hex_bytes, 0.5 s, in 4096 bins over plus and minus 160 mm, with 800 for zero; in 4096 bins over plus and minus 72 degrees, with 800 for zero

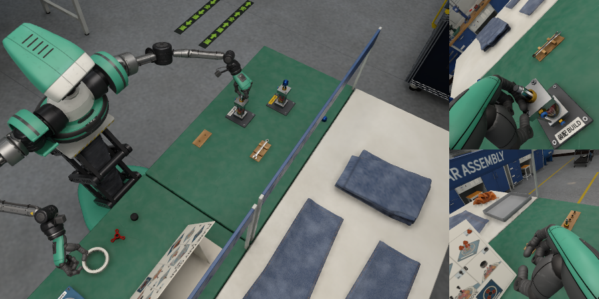R -469 1302 360, 72 67 -18, -25 1 -97, 6, tips 17 32 106, 18 62 108, 7 43 74, -9 40 66, -22 39 59. L 110 1446 1274, 1 100 0, -73 0 68, 0, tips 17 -35 106, 20 -55 108, 7 -45 63, -10 -43 56, -22 -42 51. Base. Camera 1574, 1 84 55, 100 -2 0

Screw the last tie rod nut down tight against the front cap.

800800800800800800EF18008008008008008008008008008008008008008008007EF81479E7FC801609F4E7E08B18497EF73886F800800800800800800800800800800800800
